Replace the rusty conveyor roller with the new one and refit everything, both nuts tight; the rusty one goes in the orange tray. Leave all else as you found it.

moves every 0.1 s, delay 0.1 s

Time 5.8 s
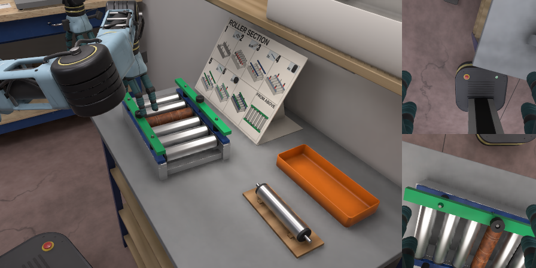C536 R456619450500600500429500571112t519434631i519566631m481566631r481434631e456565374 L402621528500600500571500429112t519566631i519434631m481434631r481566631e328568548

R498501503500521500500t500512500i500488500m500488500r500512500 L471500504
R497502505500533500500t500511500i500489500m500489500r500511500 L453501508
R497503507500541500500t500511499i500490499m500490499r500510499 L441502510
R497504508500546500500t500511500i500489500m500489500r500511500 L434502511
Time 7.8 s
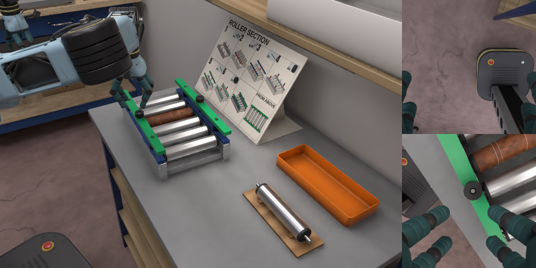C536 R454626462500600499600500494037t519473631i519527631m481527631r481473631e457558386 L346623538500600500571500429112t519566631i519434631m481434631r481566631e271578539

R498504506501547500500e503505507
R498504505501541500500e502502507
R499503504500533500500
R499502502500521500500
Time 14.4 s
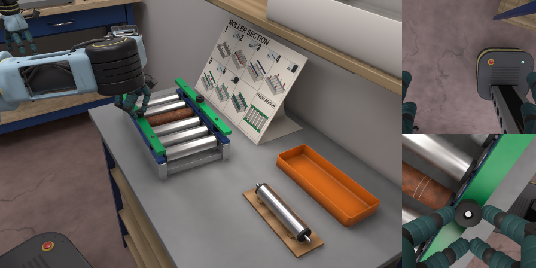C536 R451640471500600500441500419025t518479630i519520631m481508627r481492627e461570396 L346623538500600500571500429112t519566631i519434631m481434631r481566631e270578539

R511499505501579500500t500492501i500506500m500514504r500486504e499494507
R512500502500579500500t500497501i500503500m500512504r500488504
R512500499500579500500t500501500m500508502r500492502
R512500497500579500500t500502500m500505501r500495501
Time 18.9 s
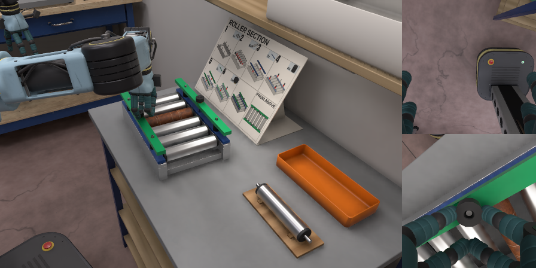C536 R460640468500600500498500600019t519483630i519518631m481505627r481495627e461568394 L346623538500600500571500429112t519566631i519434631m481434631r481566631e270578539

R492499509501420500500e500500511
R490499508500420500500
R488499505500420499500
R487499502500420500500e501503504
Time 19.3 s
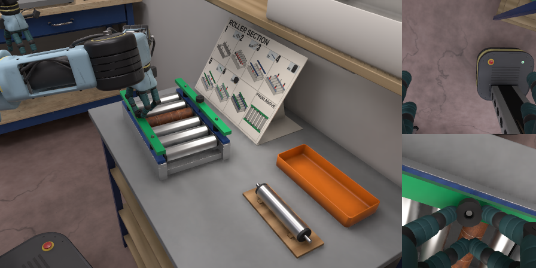C536 R458640472500600500421500561019t519483630i519518631m481505627r481495627e461568397 L346623538500600500571500429112t519566631i519434631m481434631r481566631e270578538

R486499499500420500500e501503501
R487499497500421500500e500500501
R488499494500421500500e500500498
R489499491500420500500
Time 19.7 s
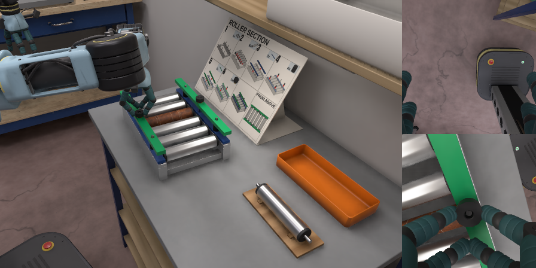C536 R454640473500600500401500487019t519483630i519518631m481505627r481495627e461569398 L346623538500600500571500429112t519566631i519434631m481434631r481566631e270578538

R491499489500420500500
R494499489500433500500
R497499492500458500500
R498499495500480500500
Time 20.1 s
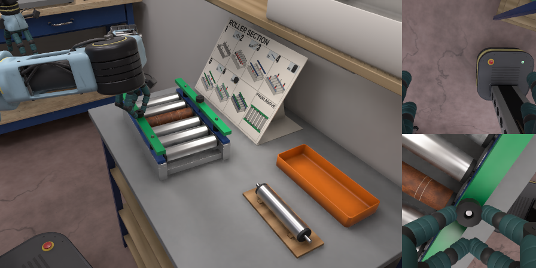C536 R451640471500600500448500415019t518483630i519518631m481505627r481495627e461570396 L346623538500600500571500429112t519566631i519434631m481434631r481566631e270578538

hold
hold
hold
R500499499500503500500t500514495i500478491m500488494r500512494
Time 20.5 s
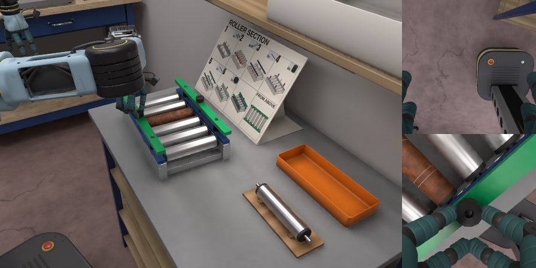C536 R450640470500600500473500404019t519483630i519518631m481505627r481495627e461570395 L346623538500600500571500429112t519566631i519434631m481434631r481566631e270578538

R500499500500508500500t500505498i500492497m500496498r500504498
R502500503500529500500t500499500i500501500m500501500r500499500e500497505
R504500506500551500500t500497500i500503500m500503500r500497500
R507500507500569500500t500496500i500505500m500505500r500495500e499494510
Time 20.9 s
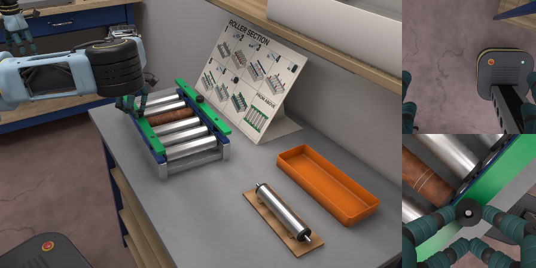C536 R451640470500600500464500407021t518481631i519519631m481506627r481494627e461570395 L346623538500600500571500429112t519566631i519434631m481434631r481566631e270578538

R509500507500576500500t500492500i500508500m500513502r500487502e500497508
R511499505500579500500t500492500i500506500m500514503r500486503e499495507
R512499503500579500500t500497500i500502500m500512503r500488503e500498502
R512499500500579500500t500501500m500508502r500492502e499496502
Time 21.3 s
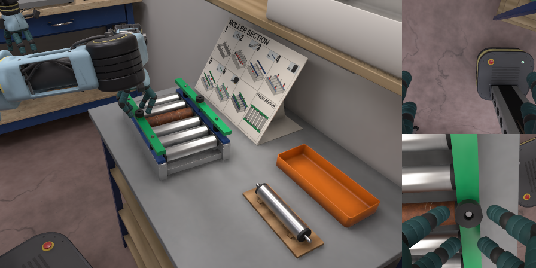C536 R454640473500600500404500472038t518472631i519526631m481519629r481481629e461569398 L346623538500600500571500429112t519566631i519434631m481434631r481566631e270578539

R512499497500579500500
R511499495500579500500m500503501r500497501
R510500492500579500500
R508500490500579500500e499497492
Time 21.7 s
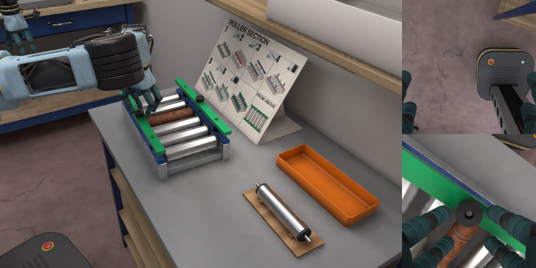C536 R458640472500600500417500556035t518474631i519526631m481525631r481475631e461568397 L346623538500600500571500429112t519566631i519434631m481434631r481566631e270578538

R506500488500579500500
R503499487500579500500
R500499486500579500500
R498499486500579500500e499498489
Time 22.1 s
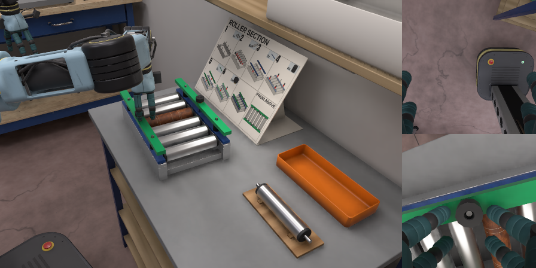C536 R460640468500600500492500600035t518474631i519525631m481525631r481475631e461567394 L346623538500600500571500429112t519566631i519434631m481434631r481566631e270578539

R495500487500579500500e498495491
R493500489500580500500
R490500491500580500500
R489499493500579500500
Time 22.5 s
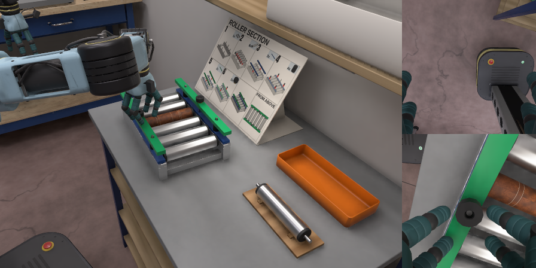C536 R458640465500600500572500569035t518474631i519525631m481525631r481475631e460566390 L346623538500600500571500429112t519566631i519434631m481434631r481566631e270578539

R488499495500579500500e499496499
R487499497500579501500e499495502
R487500500500579501500e500495504
R487500503500579500500e500495508
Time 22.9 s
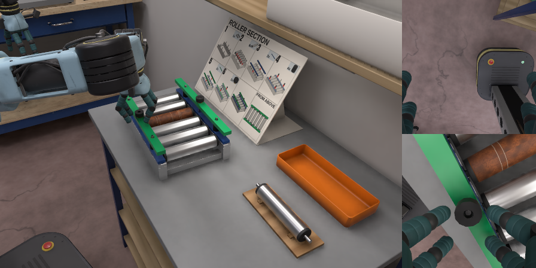C536 R454640463500600500599500488035t518474631i519525631m481525631r481475631e460566389 L346623538500600500571500429112t519566631i519434631m481434631r481566631e270578539

R489500506500575500500e500494510
R492500505500555500500
hold
R498499500500512500500
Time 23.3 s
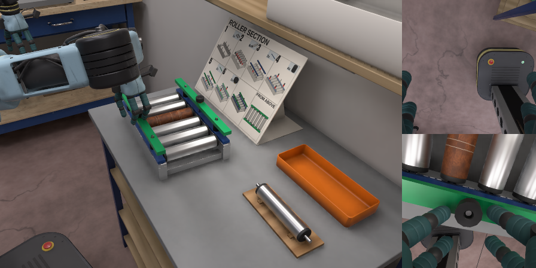C536 R451640465500600500563500422035t518474631i519525631m481525631r481475631e460564392 L346623538500600500571500429112t519566631i519434631m481434631r481566631e270578539

hold
hold
hold
Rt500511500i500489500m500489500r500511500
hold
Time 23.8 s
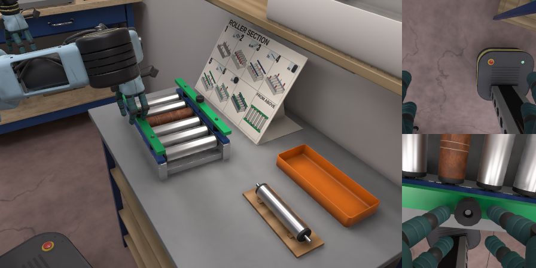C536 R451640465500600500558500419035t518474631i519525631m481525631r481475631e460564392 L346623538500600500571500429112t519566631i519434631m481434631r481566631e270578539

Rt500501500i500497500m500497499r500503499
R500500499t500506497i500490496m500490496r500510496
Rt500513494i500479491m500481491r500519491
Rt500515494i500477490m500479490r500521490
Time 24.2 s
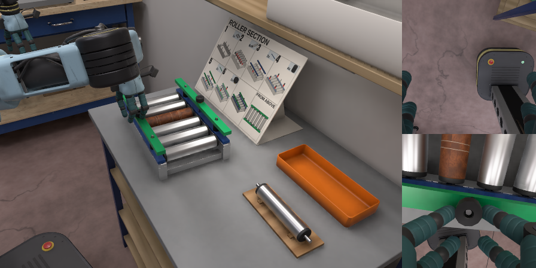C536 R451640465500600500559500419024t518480631i519520631m481517631r481483631e460564392 L346623538500600500571500429112t519566631i519434631m481434631r481566631e270578539

R501499498500486500500t500508497i500487495m500494497r500506497
R504499495500463500500t500506498i500491496m500502501r500498501
R508499493501440500500e500504492
R510499493501427500500t500507498i500488496m500499500r500501500
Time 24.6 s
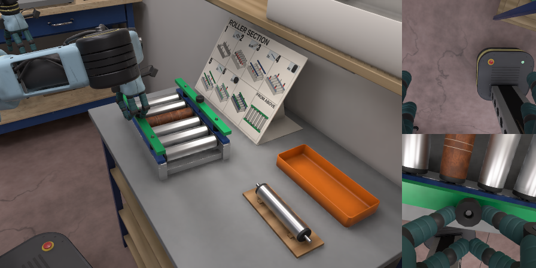C536 R452640465500600500569500427020t518481630i519518630m481507626r481493626e460564392 L346623538500600500571500429112t519566631i519434631m481434631r481566631e270578539

R512499495501422500500t500509497i500485494m500496498r500504498
R513499498500420500500t500511496i500482493m500493497r500507497
R512499501500420499500t500513495i500480491m500491495r500509495e501504502
R511499504500420499500t500514495i500477490m500489495r500511495e501501505
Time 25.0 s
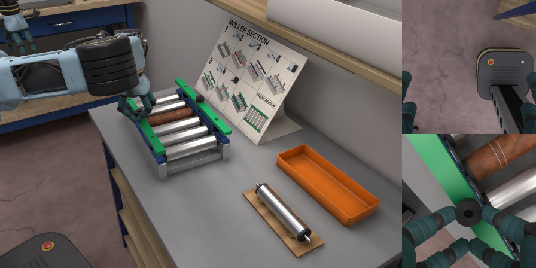C536 R455640463500600500600500502020t518481630i519518630m481506626r481494626e460566389 L346623538500600500571500429112t519566631i519434631m481434631r481566631e270578539

R510499506500420499500t500516493i500475488m500487493r500513493e501500507
R508499508500420500500e501500509
R506499510500420500500t500518493i500473487m500485492r500515492e501500511
R503499511500420500500
